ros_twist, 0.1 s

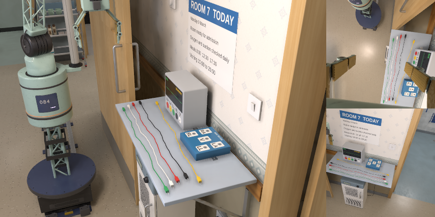R 560 297 432, -1 0 -100, 2 100 0, 162. Camera 2124 82 883, -84 28 -46, 33 94 -2

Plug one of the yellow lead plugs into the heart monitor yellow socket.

twist: {linear: {x: -0.018, y: 0.115, z: -0.193}, angular: {x: 0.09, y: 0.28, z: -0.43}}
gripper: {position: 0.122}
